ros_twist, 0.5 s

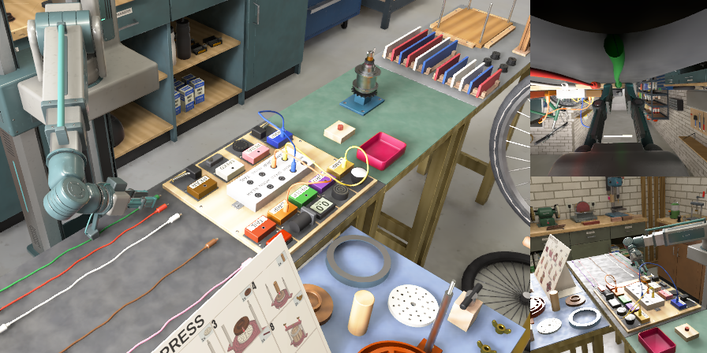R 493 -122 22, 1 85 -53, -100 1 -1, 20. Camera 1369 -743 960, -49 60 -63, 75 66 5

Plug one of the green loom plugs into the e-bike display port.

twist: {linear: {x: 0.001, y: 0.002, z: -0.003}, angular: {x: 0.00, y: 0.00, z: 0.00}}
gripper: {position: 0.000}
